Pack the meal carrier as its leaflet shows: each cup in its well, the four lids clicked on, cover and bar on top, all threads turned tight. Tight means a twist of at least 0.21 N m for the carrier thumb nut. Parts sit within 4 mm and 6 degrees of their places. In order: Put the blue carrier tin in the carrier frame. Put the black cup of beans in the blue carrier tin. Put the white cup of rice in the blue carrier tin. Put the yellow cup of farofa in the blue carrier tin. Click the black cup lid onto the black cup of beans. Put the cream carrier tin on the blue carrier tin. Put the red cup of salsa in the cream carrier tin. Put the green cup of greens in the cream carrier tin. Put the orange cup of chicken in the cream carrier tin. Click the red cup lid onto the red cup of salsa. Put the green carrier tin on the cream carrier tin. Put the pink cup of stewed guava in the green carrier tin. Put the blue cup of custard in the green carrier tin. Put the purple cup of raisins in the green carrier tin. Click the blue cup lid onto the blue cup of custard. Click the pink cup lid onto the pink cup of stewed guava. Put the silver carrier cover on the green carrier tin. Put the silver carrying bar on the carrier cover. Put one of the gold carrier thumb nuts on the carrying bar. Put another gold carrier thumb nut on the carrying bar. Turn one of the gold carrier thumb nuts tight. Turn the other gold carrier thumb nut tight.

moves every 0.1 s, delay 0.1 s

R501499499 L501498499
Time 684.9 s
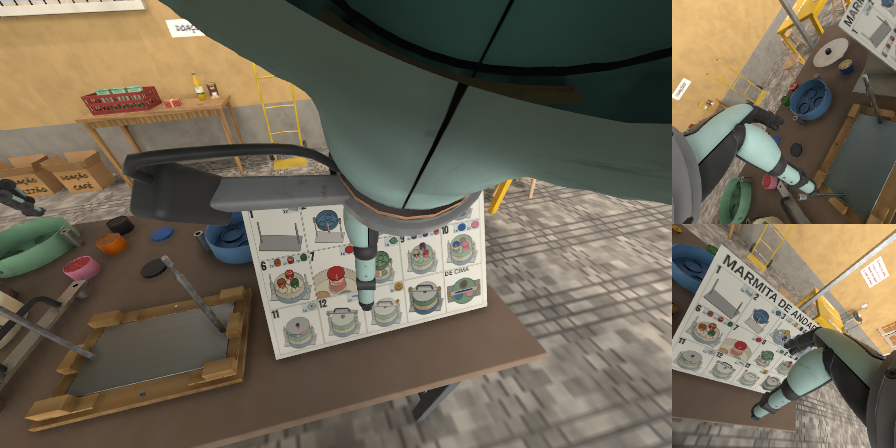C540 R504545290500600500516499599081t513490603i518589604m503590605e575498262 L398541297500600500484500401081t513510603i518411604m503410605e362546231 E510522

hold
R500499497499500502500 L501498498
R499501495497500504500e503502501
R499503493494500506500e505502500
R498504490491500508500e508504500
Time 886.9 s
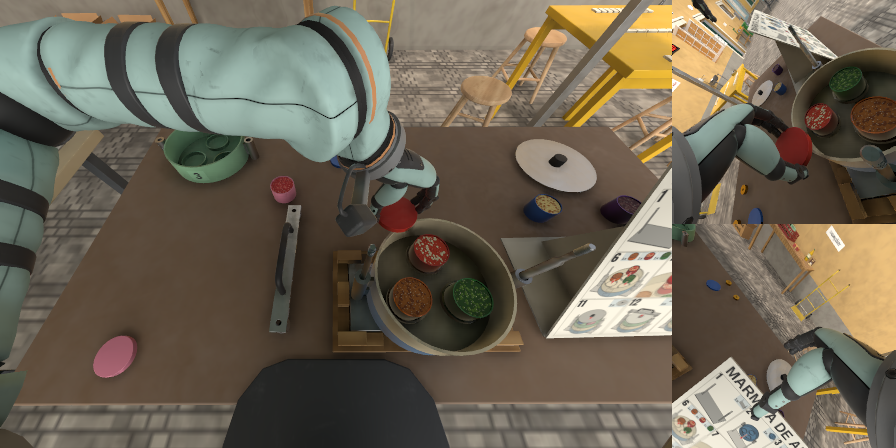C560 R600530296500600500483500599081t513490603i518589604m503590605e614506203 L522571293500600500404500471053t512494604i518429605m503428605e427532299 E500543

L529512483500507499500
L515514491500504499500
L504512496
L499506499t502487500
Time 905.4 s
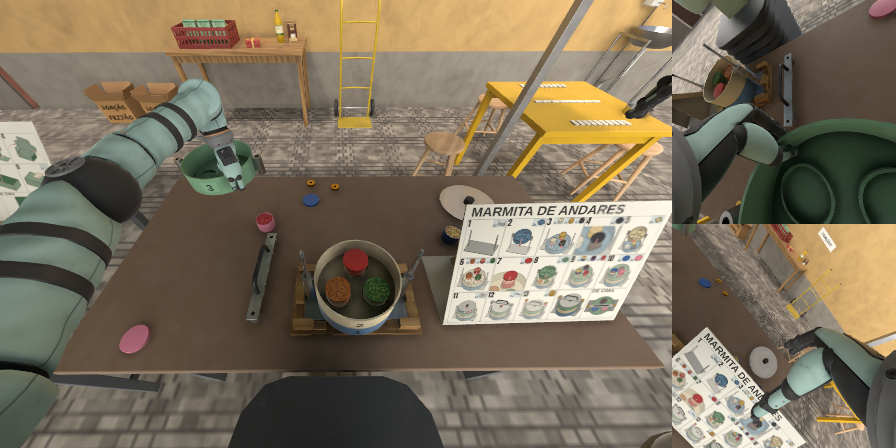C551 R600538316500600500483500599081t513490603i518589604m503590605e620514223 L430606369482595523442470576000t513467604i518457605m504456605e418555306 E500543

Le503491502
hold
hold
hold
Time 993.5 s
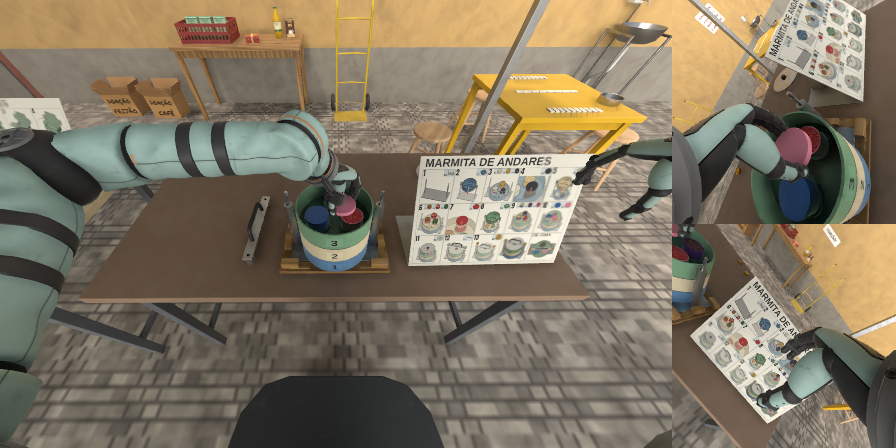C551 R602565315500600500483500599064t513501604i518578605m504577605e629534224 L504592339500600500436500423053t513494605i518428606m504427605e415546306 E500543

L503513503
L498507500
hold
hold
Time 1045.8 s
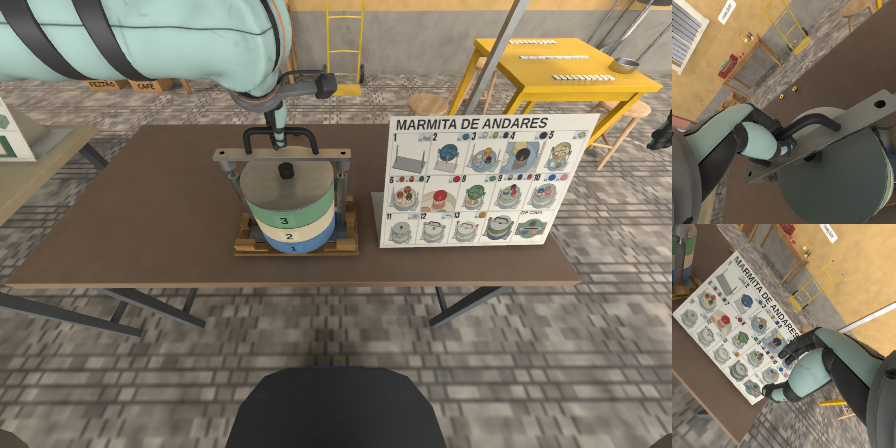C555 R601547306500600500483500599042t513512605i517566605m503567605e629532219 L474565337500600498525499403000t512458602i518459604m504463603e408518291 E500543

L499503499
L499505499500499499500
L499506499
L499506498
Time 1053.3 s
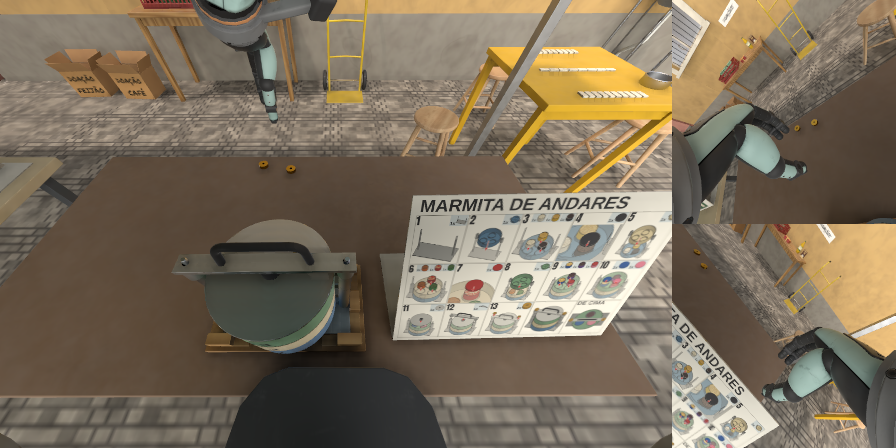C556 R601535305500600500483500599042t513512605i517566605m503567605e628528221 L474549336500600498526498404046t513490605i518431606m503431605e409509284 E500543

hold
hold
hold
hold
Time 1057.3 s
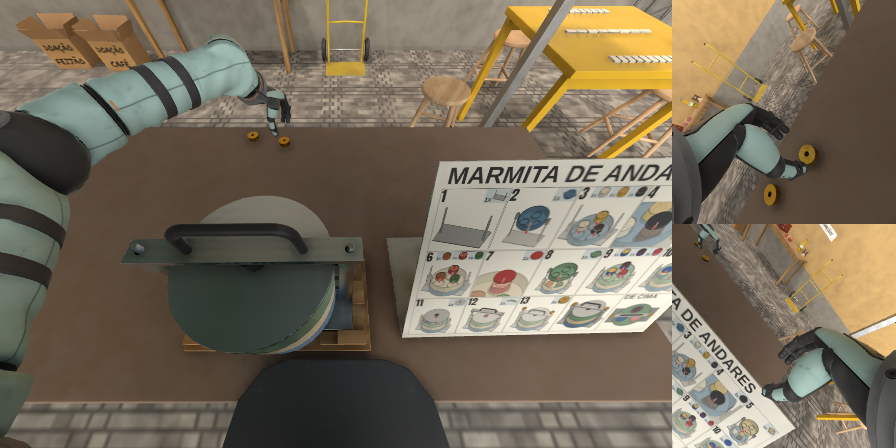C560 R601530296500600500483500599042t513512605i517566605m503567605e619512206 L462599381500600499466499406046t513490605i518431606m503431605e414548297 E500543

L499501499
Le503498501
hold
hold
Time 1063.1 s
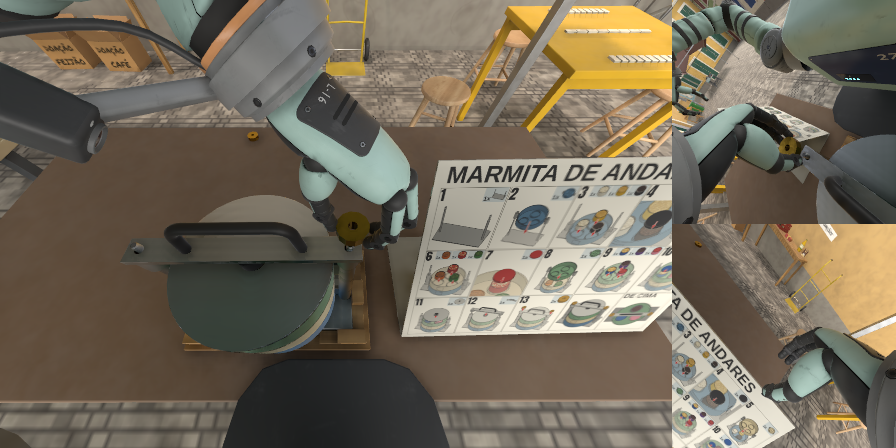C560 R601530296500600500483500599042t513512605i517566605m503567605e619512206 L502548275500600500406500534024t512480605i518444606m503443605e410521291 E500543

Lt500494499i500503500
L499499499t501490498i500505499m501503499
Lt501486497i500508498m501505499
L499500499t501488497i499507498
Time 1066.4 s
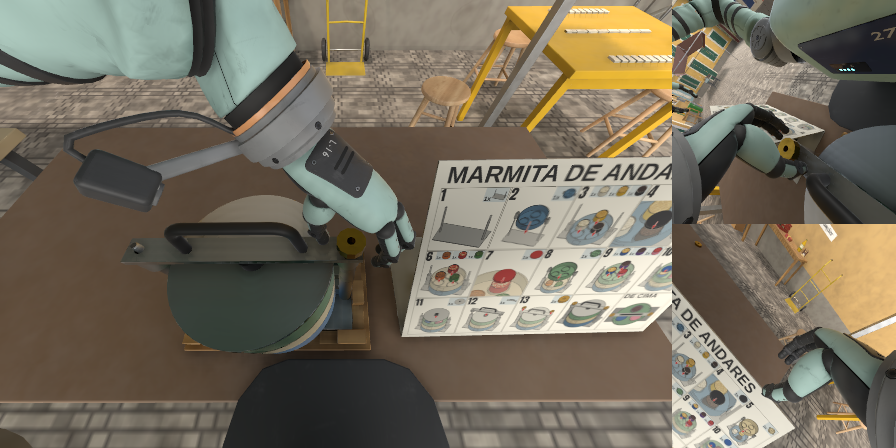C560 R601530296500600500483500599042t513512605i517566605m503567605e619512206 L502556274500600500406500534046t513490605i518432605m503431605e410526292 E500543

L499490499
L496484503500498500500
L491478512500493500500
L487481519500489500500
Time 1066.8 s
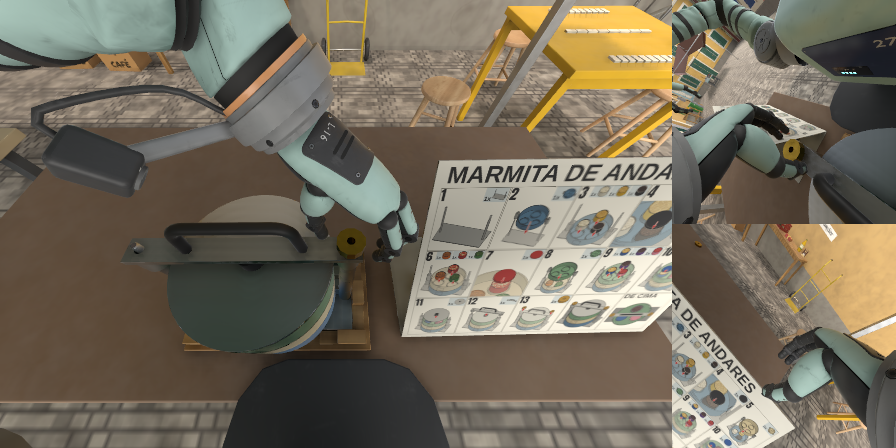C560 R601530296500600500483500599042t513512605i517566605m503567605e619512206 L501552275500600500406500533046t513490605i518432605m503431605e409524291 E500543

L485493524500487500500
L483502528500485500500
L482507530500483500500
L480510533501482500500e480504489
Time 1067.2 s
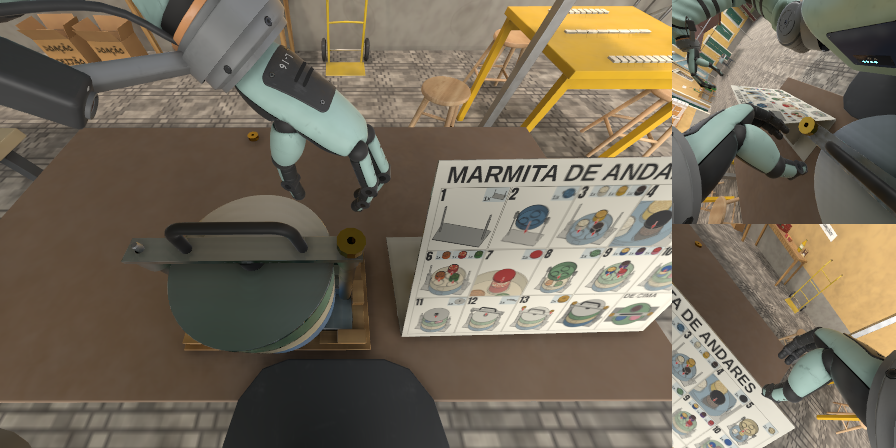C560 R601530296500600500483500599042t513512605i517566605m503567605e619512206 L495548286500600499401500514046t513490605i518432605m503431605e402522287 E500543

L478513536501482500500e481505489
L477515538501483500500
L476517540501483500500
L475517541501483500500
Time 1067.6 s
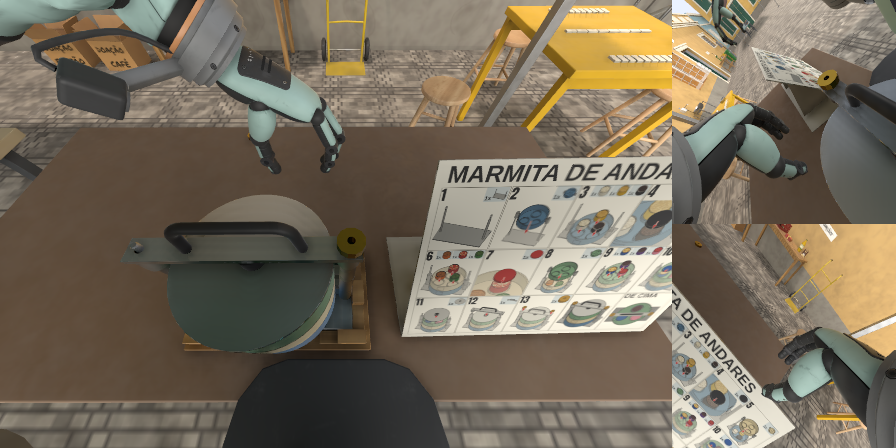C560 R601530296500600500483500599042t513512605i517566605m503567605e619512206 L486554302500600500401500487046t513490605i518432605m503431605e394525282 E500543

L475517541501483501500
L476517541501483501500
L477517541501483500500
L476518541501483500500
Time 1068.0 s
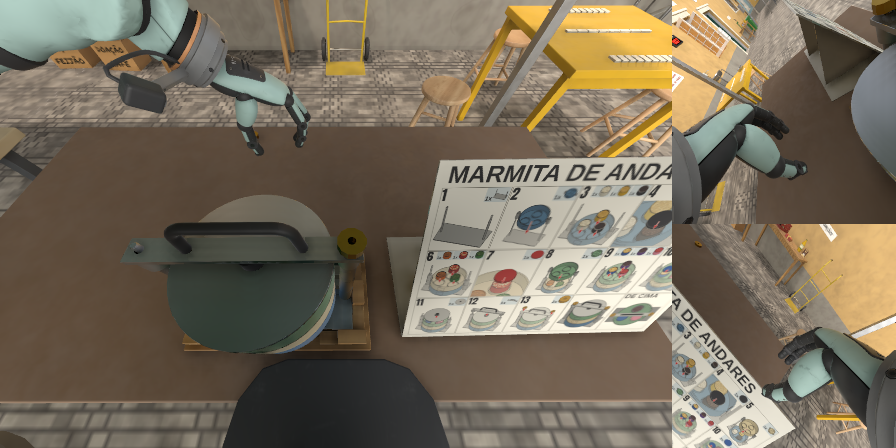C560 R601530296500600500483500599042t513512605i517566605m503567605e619512206 L476562321500600500407500462046t513490605i518432605m503431605e390530280 E500543

L476517541501483500500
L476517541501483500500
L476517541501483500500
L477517541501483500500
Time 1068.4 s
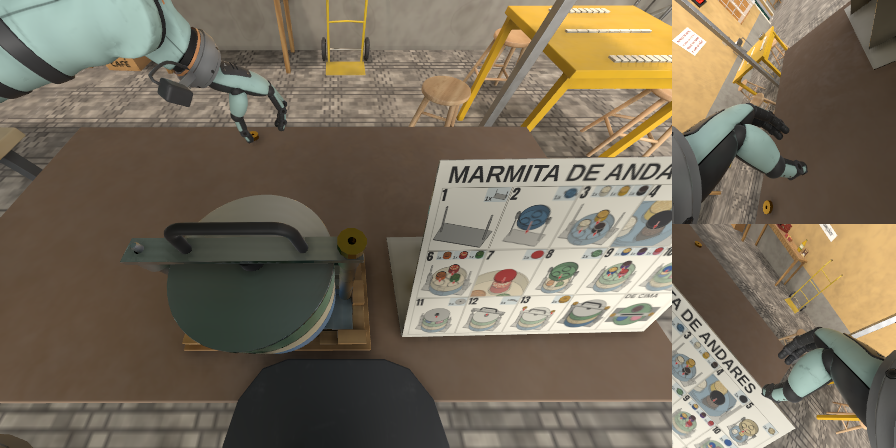C560 R601530296500600500483500599042t513512605i517566605m503567605e619512206 L465571339500600499420500440046t513490605i518432605m503431605e389534281 E500543

L477517541501483501500e510507510
L477517541501483501500e512507511
L477517540501483500500e513509512
L478518538501483500500
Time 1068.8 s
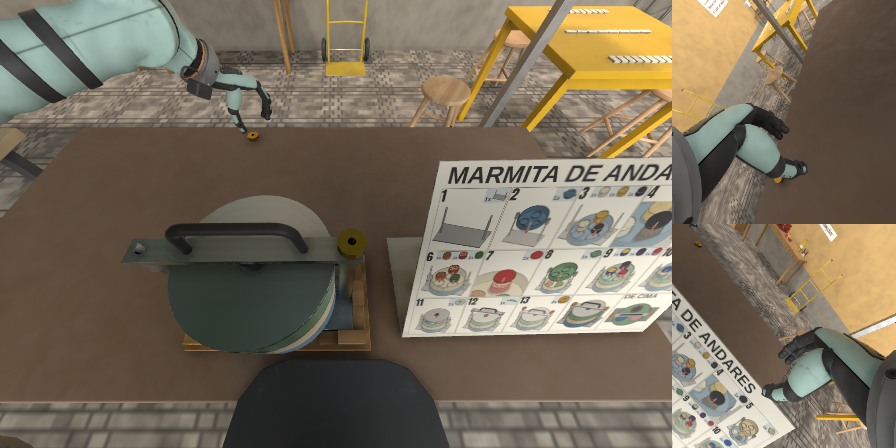C560 R601530296500600500483500599042t513512605i517566605m503567605e619512206 L455579358500600499438499421046t513490605i518432605m503431605e393538284 E500543

L480517536502482501500
L482517532502482501500
L485516528501483500500
L486518526501485500500
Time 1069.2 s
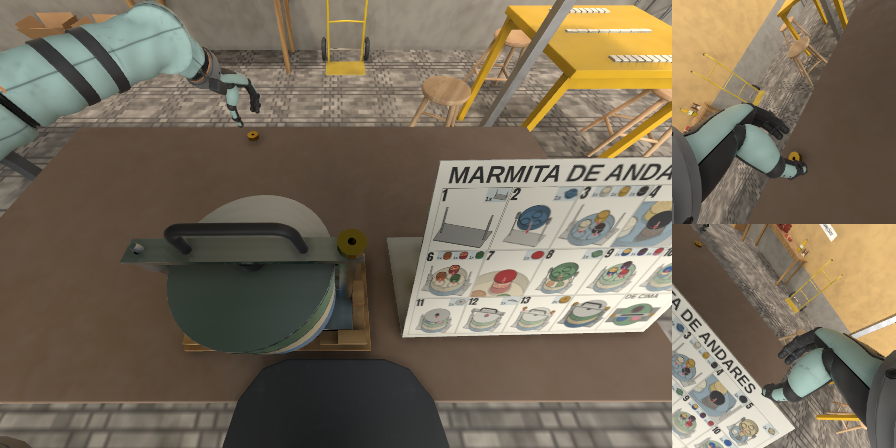C560 R601530296500600500483500599042t513512605i517566605m503567605e619512206 L446587374500600499461499408046t513490605i518432605m503431605e399542289 E500543

L487523524501488500500
L490522519501492501500
L495517510501494501500
L499510503502496500500
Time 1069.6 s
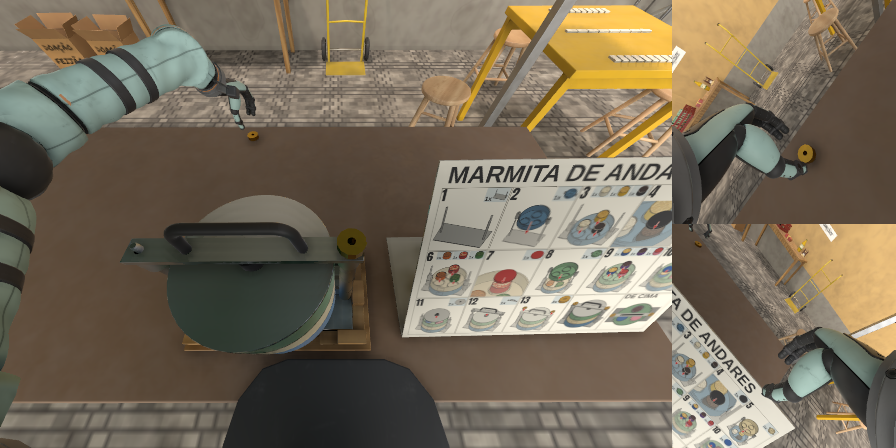C560 R601530296500600500483500599042t513512605i517566605m503567605e619512206 L440597385500600499479499402046t513490605i518432605m503431605e407547294 E500543

hold
hold
hold
hold
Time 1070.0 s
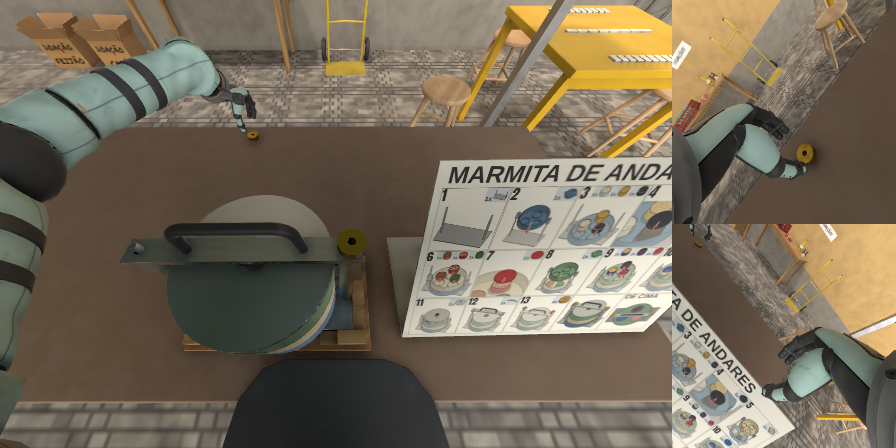C560 R601530296500600500483500599042t513512605i517566605m503567605e619512206 L439600386500600500482500402046t513490605i518432605m503431605e407549294 E500543

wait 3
L500499499
hold
hold
L500498498
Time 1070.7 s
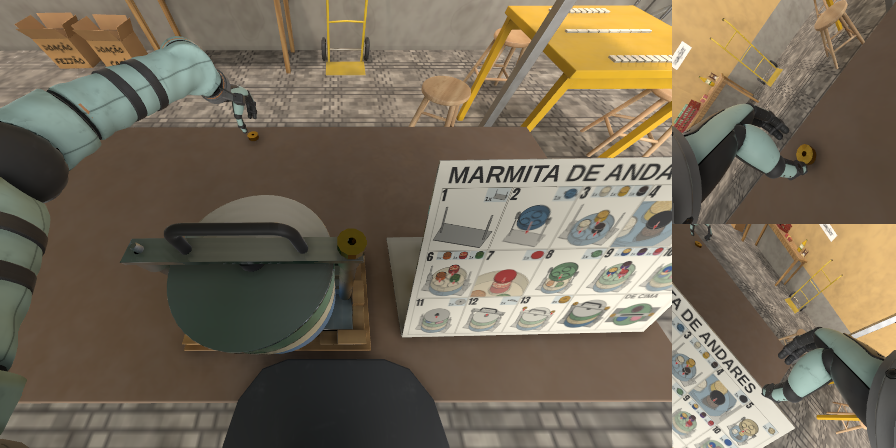C560 R601530296500600500483500599042t513512605i517566605m503567605e619512206 L440600386500600500482500402046t513490605i518432605m503431605e408549294 E500543

L500499498t500498500i500501500m500502500
L499504498t500495499i500503500
L499510499t500498500i500501500
L499516499
L499519499t500501500
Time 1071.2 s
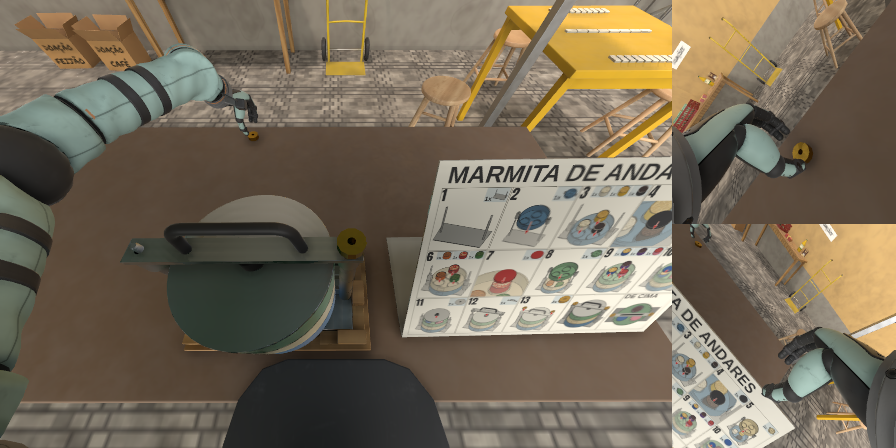C560 R601530296500600500483500599042t513512605i517566605m503567605e619512206 L439604386500600500482500402041t513487604i518434605m503433605e408550295 E500543

L499516499
L499510498
L500504498
hold
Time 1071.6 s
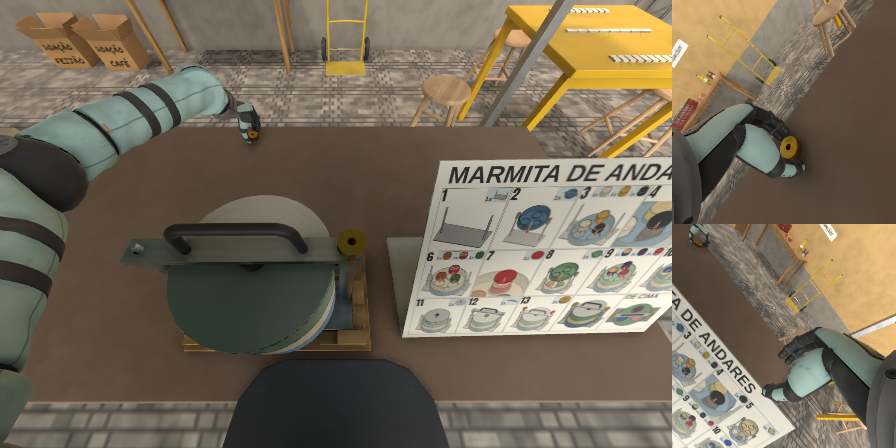C560 R601530296500600500483500599042t513512605i517566605m503567605e619512206 L439610386500600500482500402042t513488604i518433605m503433605e409554295 E500543

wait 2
Lt500494500i500505500m500506500
Lt500490500i500511500m500511500
Lt500496500i500502500m500501500
Li500501500m500501500
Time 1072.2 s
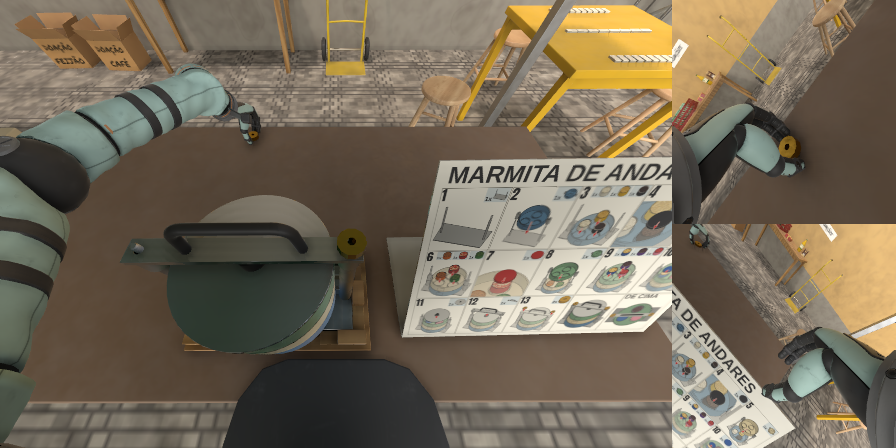C560 R601530296500600500483500599042t513512605i517566605m503567605e619512206 L439611386500600500482500402033t513484604i518438605m503438606e409555295 E500543

Lt500497500i500503500m500504500
hold
Lt500496500
Lt500496499m500502499
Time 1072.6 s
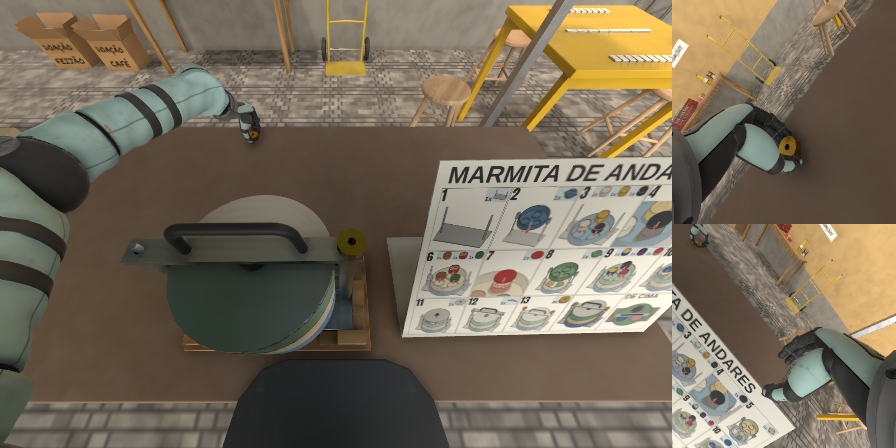C560 R601530296500600500483500599042t513512605i517566605m503567605e619512206 L439610386500600500482500402026t513480605i518441605m503442606e409555295 E500543

Lt501490497i500505498m501503498
Lt501484496i500509498m501505498
Li500509498
L499497498t500490498i500506499
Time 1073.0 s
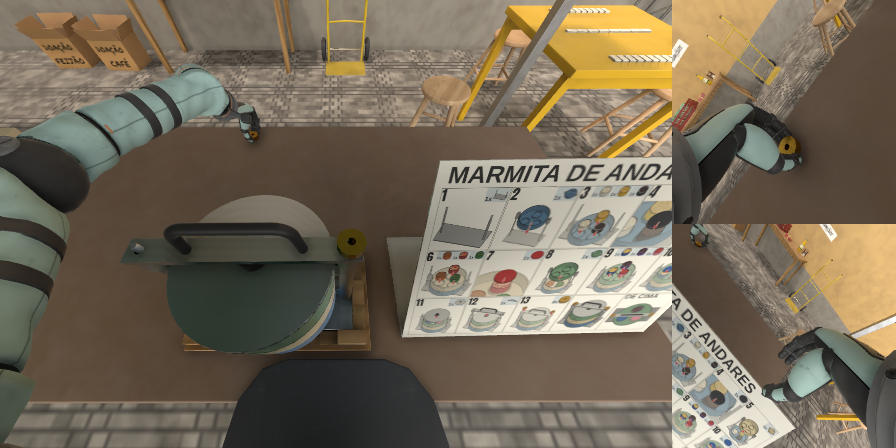C560 R601530296500600500483500599042t513512605i517566605m503567605e619512206 L439611386500600500482500402023t513478604i518443605m504443605e409555295 E500543

L499494498t500491498
L500490499t500492498
L500483499t500493498i499505499m500504499
L500474498i499504499e501486501
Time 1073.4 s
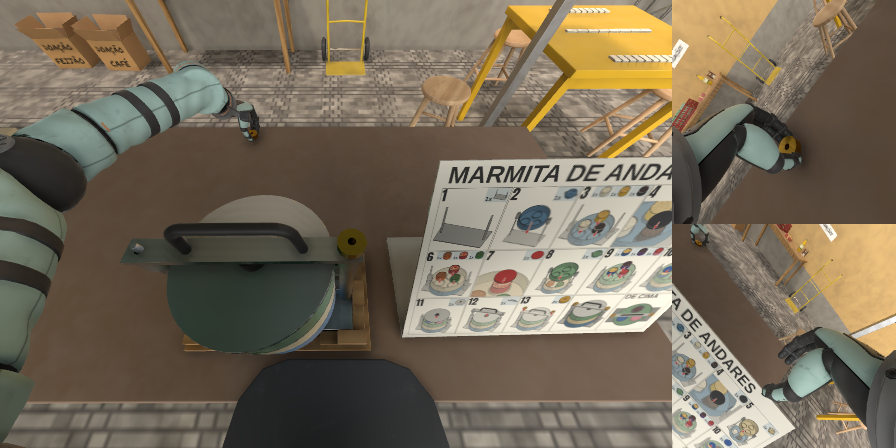C560 R601530296500600500483500599042t513512605i517566605m503567605e619512206 L439609386500600500482500402022t513478604i518443605m504442605e408554295 E500543

L500472498m500503499
L499478498t500493499
L499487498
hold
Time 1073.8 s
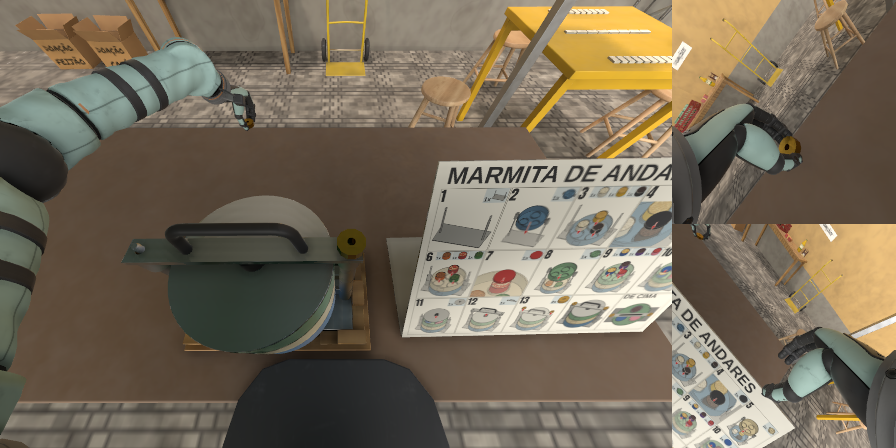C560 R601530296500600500483500599042t513512605i517566605m503567605e619512206 L439599386500600501482501402023t513479604i518443605m504443605e407548295 E500543

hold
hold
Li500503499
R500495497e499494500 L500494498t500494498
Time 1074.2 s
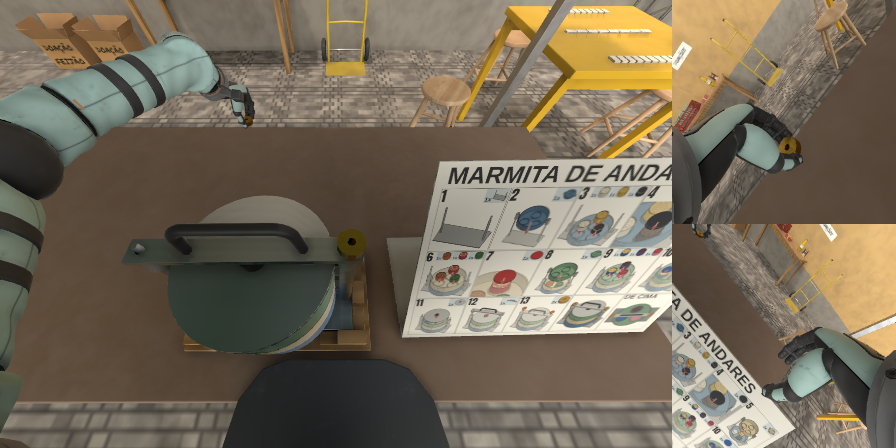C560 R601530296500600500483500599042t513512605i517566605m503567605e619512206 L439598386500600500482500402023t513479605i518443605m504443605e407548294 E500543

R500487496501500500500e496482496 L500484498e507504499
R499478496e497473496 L500475498501500500500e512504497
R499474496e499470499 L499474497t500492498i500504499e517499496
R499476498e501472502 L499477498t500490498i500505499m500504499e522495497
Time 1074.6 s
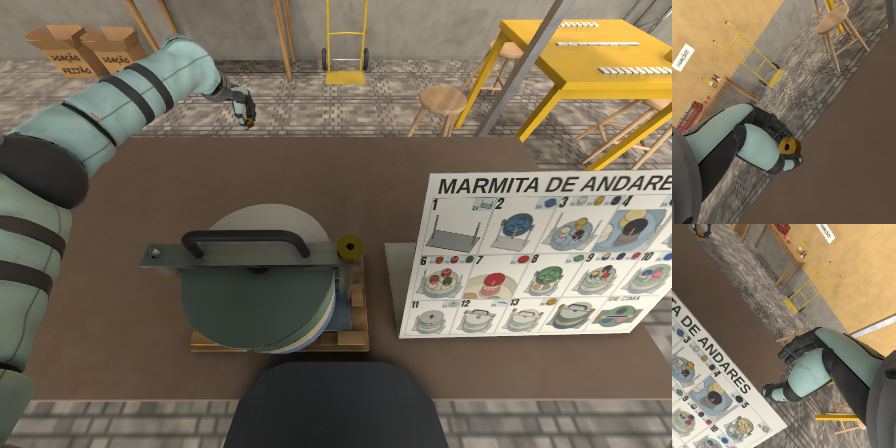C558 R601530299500600501483499599042t513512605i517566605m503567605e617512207 L440597390500600501482501402023t513479604i518443605m504443605e409554297 E500543

R499482501e503476503 L499485499t500488497i499507498e525495498
R500491503e504481504 L500494500t501486497i499508498m500505498e525496498
R500498503e502490504 L500501499499500500500t501485496i499509498m500506498e518502500
R499500501500500500500 Lm500507498
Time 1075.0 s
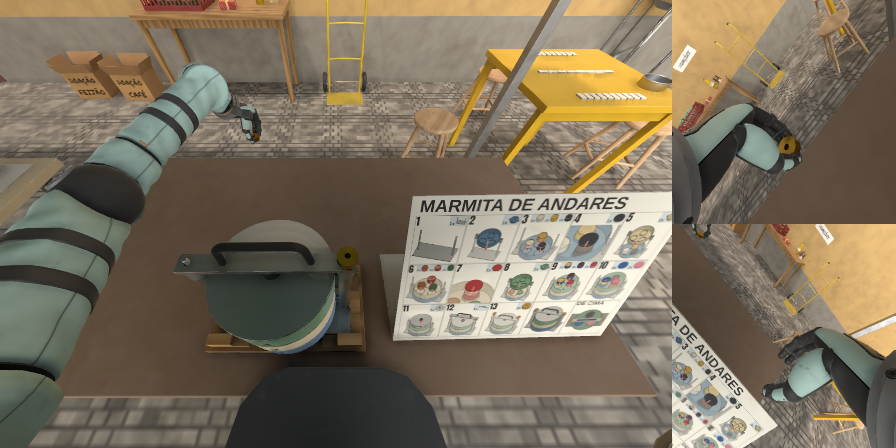C555 R601535306500600500483500599042t513512605i517566605m503567605e618511214 L439603397501600500482500402022t513478604i518443605m503443605e418563302 E500543

L500500499t500490498i500507499m500505499
Lt500492498i500505499
Lt500493499m501504499
Lt500494499i500503499m501503499 B498501500
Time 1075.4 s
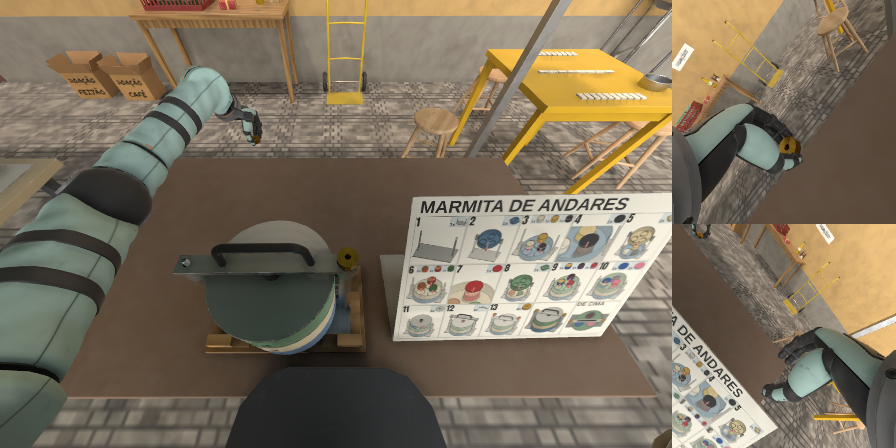C555 R601535306500600500483500599042t513512605i517566605m503567605e618510213 L439603396500600500482500402022t513478604i518444605m503443606e419564301 E500543

Lt500495499 B491504500
R499498497 Lt500495499i500502500m500502499 B480509500
L497496495501500500500i500501500 B468515500
Lt500496499 B458520500
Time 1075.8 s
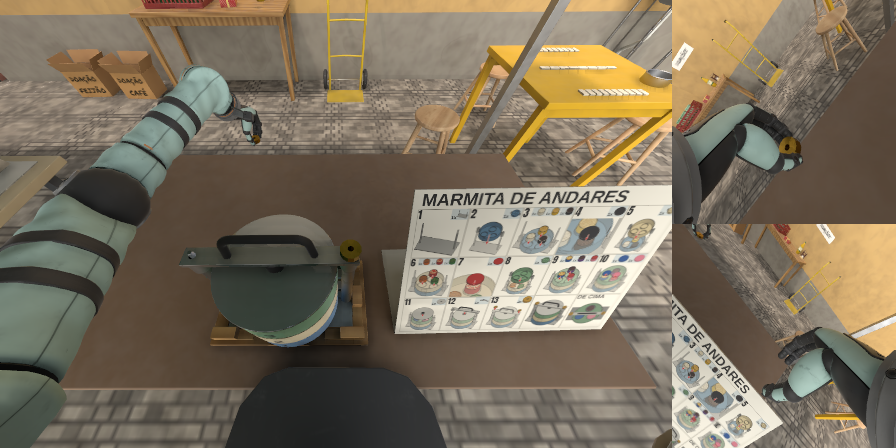C556 R601535306499600500483500599042t513512605i517566605m503567605e617510212 L439603395500600499482499402023t513479605i518443605m503443606e418563301 E500543

L497494493 B451523499
B446525499
Lt500495499i499503499 B444526500
Lm500503499 B446525500
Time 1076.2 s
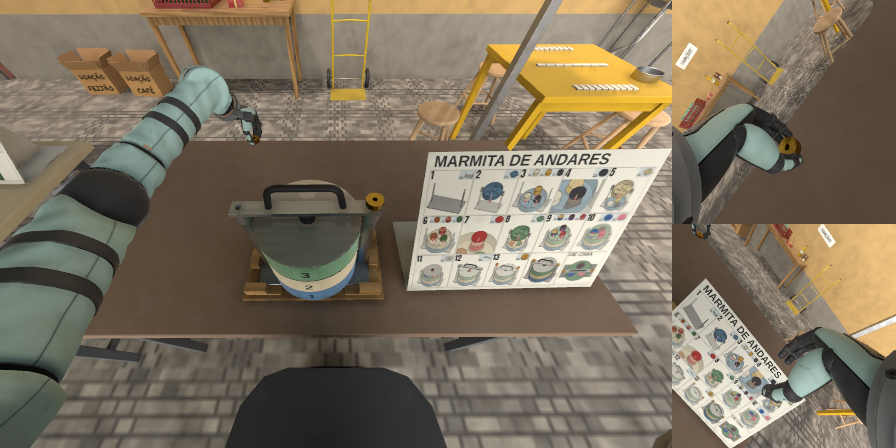C555 R601534306500600500483500599042t513512605i517566605m503567605e619510216 L439603396500600500482500402024t513479604i518443605m503443605e420564305 E500543

Lt500493499i500504499m500504499 B451523500
Li500504499 B458519500
Lt500492498 B467515500
Lt500493498 B478510500
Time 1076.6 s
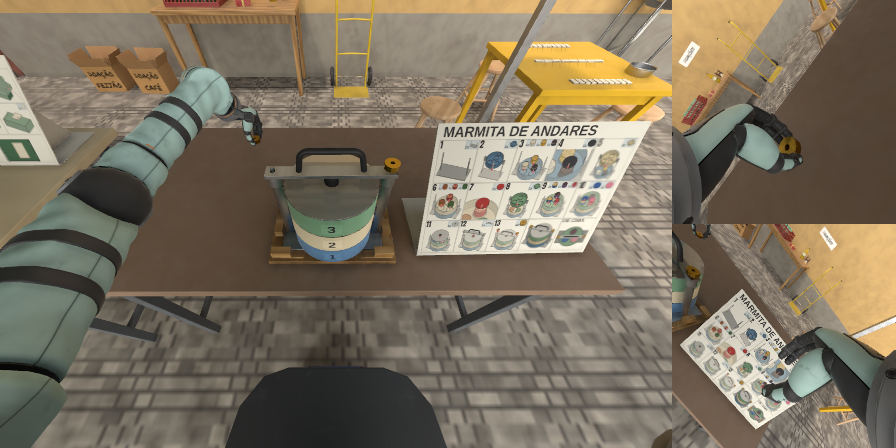C555 R601534307500600501483499599042t513512605i517566605m503567605e619511217 L440603397500600501482501402023t513479605i518443605m503443605e421564305 E500543

Li500503499 B491505500
Lt500494499
hold
Lt500492499i499504500
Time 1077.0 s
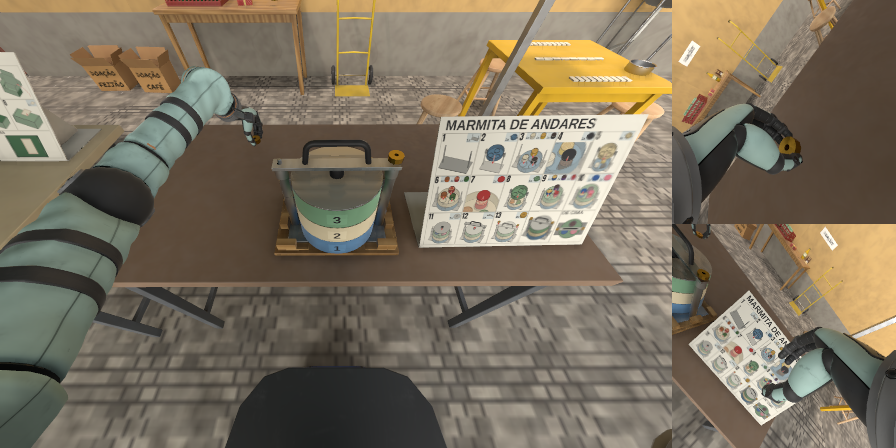C555 R601535307500600500483500599042t513512605i517566605m503567605e618511214 L440603397500600500482500402023t513479604i518444605m503443606e420564302 E500543

Li499504499
Lt500493498
Lt499494498i500503499m501503499
Lt499495499i500502500
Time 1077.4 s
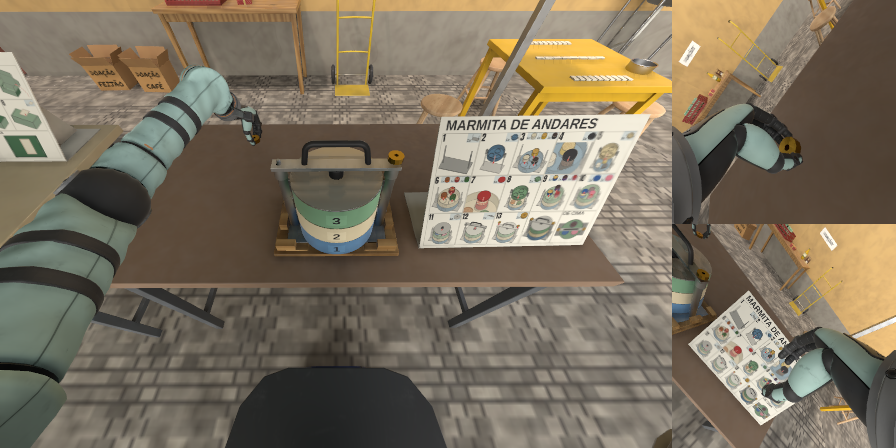C555 R601534306500600501483499599042t513512605i517566605m503567605e618510214 L439603396500600500482500402023t513479605i517444605m503443606e419564302 E500543

hold
Lt500493499i500503499m500503499
hold
L499492496t500494499
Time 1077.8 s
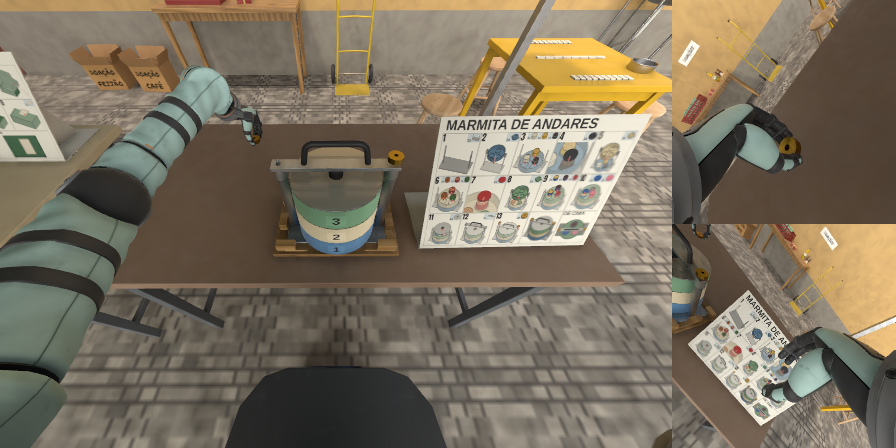C555 R601535306500600500483500599042t513512605i517566605m503567605e618510213 L439603396500600500482500402023t513479605i518443605m504443606e419564301 E500543

L501486494500501500500t500495499i500502500
L505478487500502500500
L510470479500503500500
L514467470500505500500
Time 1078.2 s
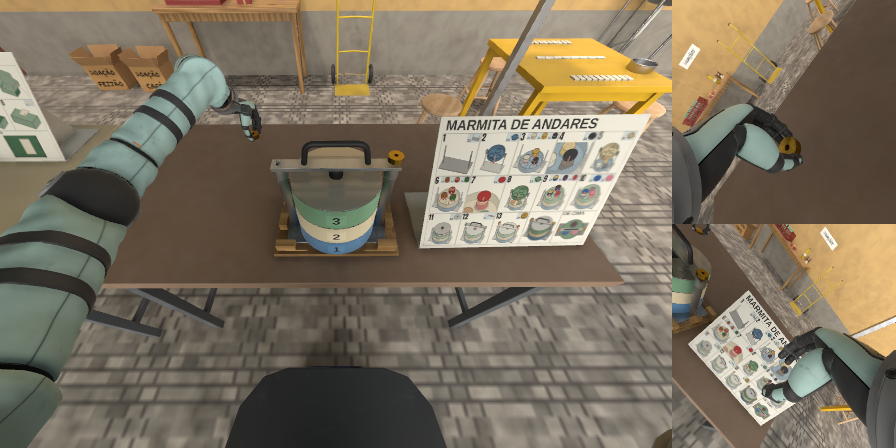C555 R601535306500600500483500599042t513512605i517566605m503567605e618510213 L441596393500600500480500402023t513479605i518443605m503443606e415563300 E500543

L517466464500507499500
L519468461499507499500
L521469459499507500500
L521471459499507500500
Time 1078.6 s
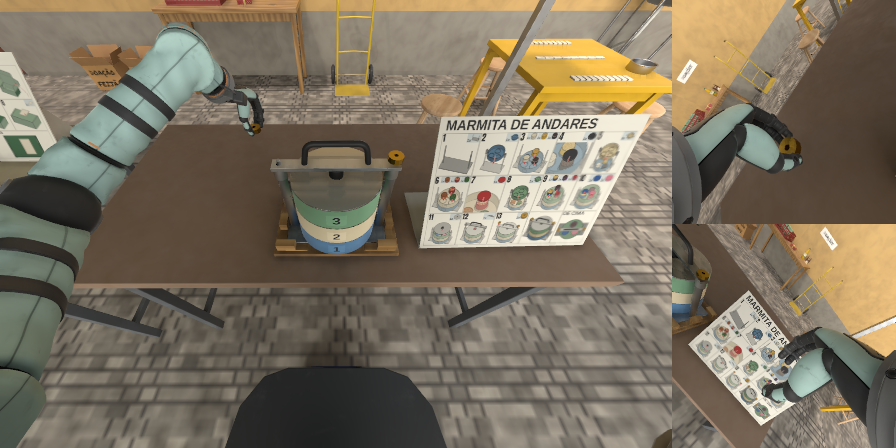C555 R601534306500600500483500599042t513512605i517566605m503567605e618510214 L449582378500600501471501404023t513479605i518443605m503443606e405562296 E500543

L521472459498506500500
L522472458498506499500
L522472457499507499500
L522474457499507500500t500496499
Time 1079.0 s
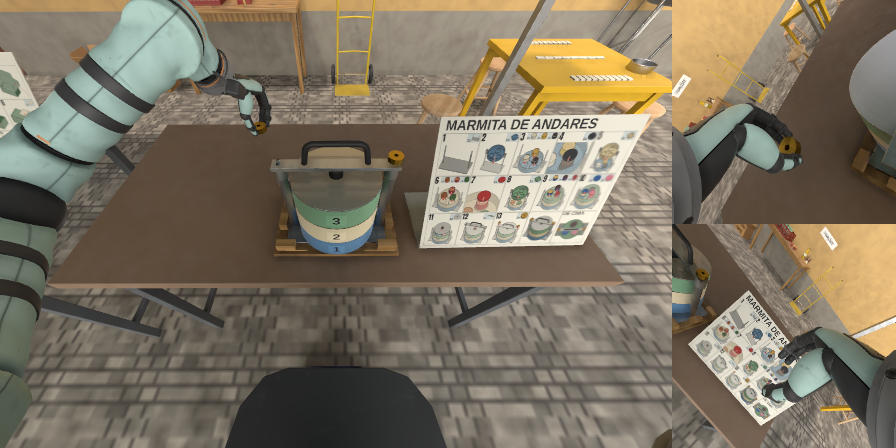C555 R601535306500600500483500599042t513512605i517566605m503567605e618510214 L459571360500600501462501407023t513479605i518443605m503443606e399557293 E500543

L522477457499508500500m500502499
L521484459499508500500
L518493463498506499500t501494499
L511502476498504499500t501493498i499503499m500503499
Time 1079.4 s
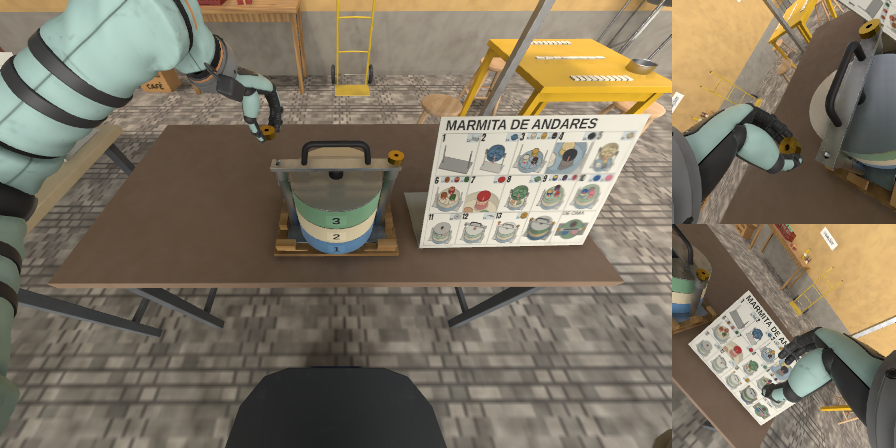C555 R601535307500600500483500599042t513512605i517566605m503567605e618510214 L468563342500600501452501412023t513479605i518443605m503443605e396550292 E500543

L505507489499503500500t501492498i499504499
L501506496t500494499
Lt500494499
Lt500493499m501504499
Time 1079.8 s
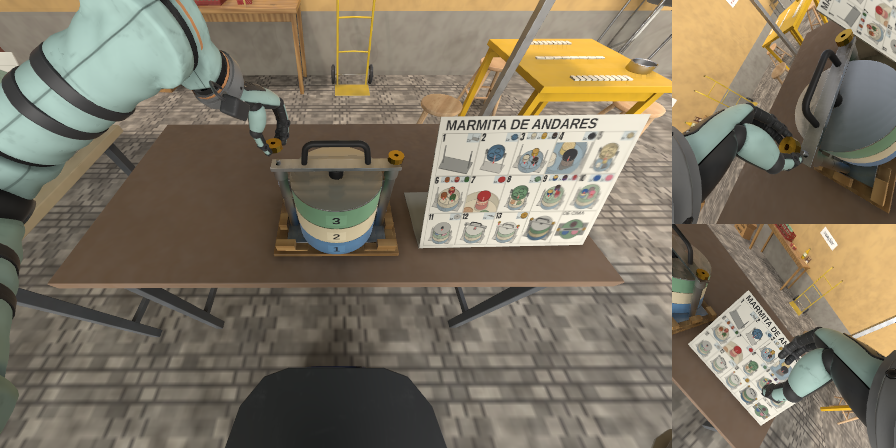C555 R601535307500600500483500599042t513512605i517566605m503567605e618510214 L471566337500600500449500414023t514479604i517443605m503443605e395551292 E500543

hold
Lm500503499
L500501499t499494498i500503499
L500504499t499495499
L500507498m500502500
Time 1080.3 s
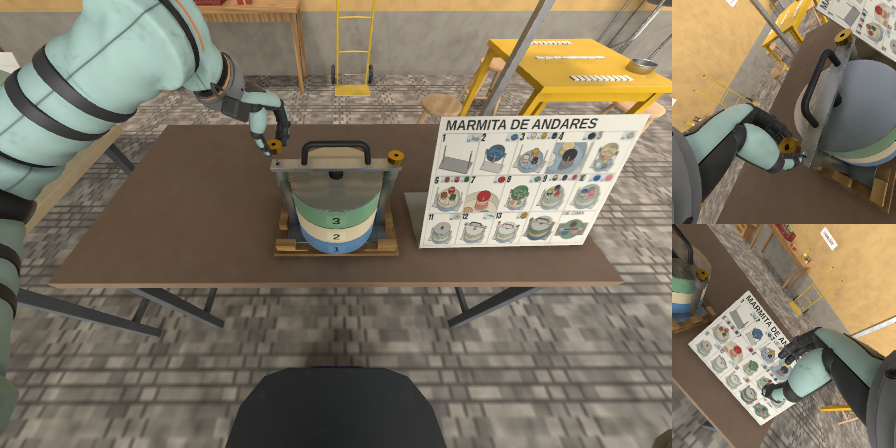C555 R601535307500600500483500599042t513512605i517566605m503567605e618510214 L471567337500600500449500414023t513479604i517443605m503443605e395551292 E500543

L500509498t500494499m501503500
L500508499t500493498
L499506499t500493499
L499505498t500494499m500503499
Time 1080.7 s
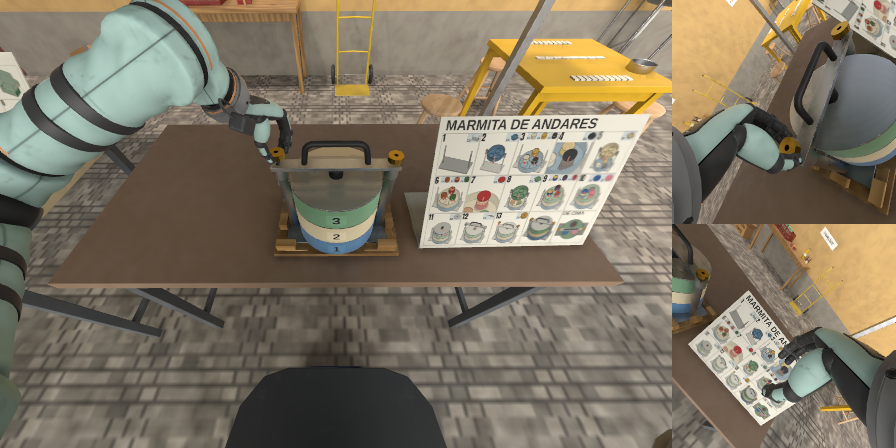C555 R601535306500600500483500599042t513512605i517566605m503567605e618510214 L471571337500600500449500414023t513479604i518443605m504443606e395554291 E500543

L499504499
Lt500495499
L499502499t500494499
hold
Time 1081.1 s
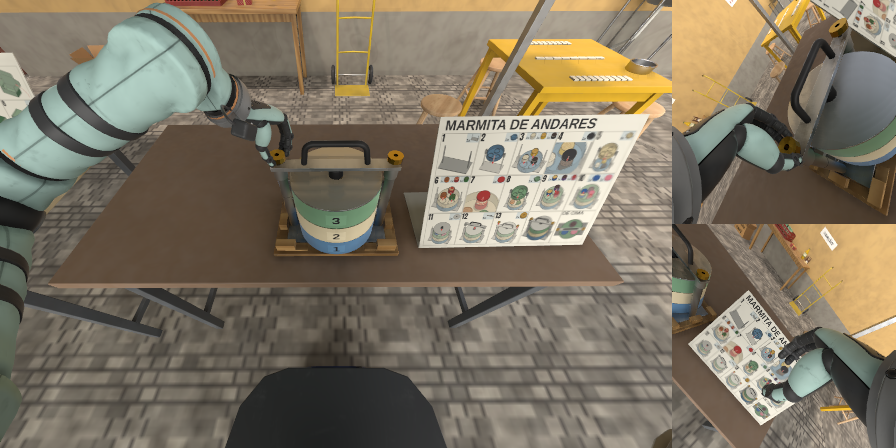C555 R601535307500600500483500599042t513512605i517566605m503567605e618510214 L471572337500600500449500414023t513479605i518444605m503443606e395555292 E500543

Lt500493499m500503499
hold
L498498499t500493498
L498497499
